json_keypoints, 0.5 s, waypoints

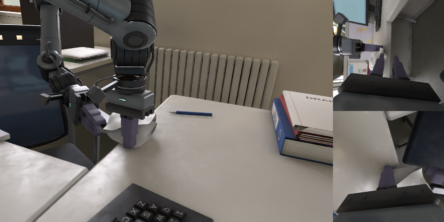R 446 -68 13, 1 0 -100, -96 29 -1, 0. L 342 -9 10, 77 -57 -28, -22 17 -96, 26. Base. Camera 599 -557 291, -14 92 -36, 98 18 7
{"right": {"points": [443.9, -68.5, 133.1, 455.2, -70.9, 13.3, 436.1, -65.2, 13.0]}, "left": {"points": [249.2, 59.9, 43.1, 336.9, -4.8, -12.1, 347.0, -12.3, 31.7]}, "base": [0.0, 0.0, 0.000]}

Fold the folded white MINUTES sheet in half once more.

{"right": {"points": [442.2, -69.1, 129.7, 454.0, -72.5, 9.9, 434.5, -66.7, 9.6]}, "left": {"points": [215.8, 29.4, 44.9, 314.3, -12.2, -22.0, 331.6, -19.9, 53.6]}, "base": [-0.1, -0.1, -0.001]}
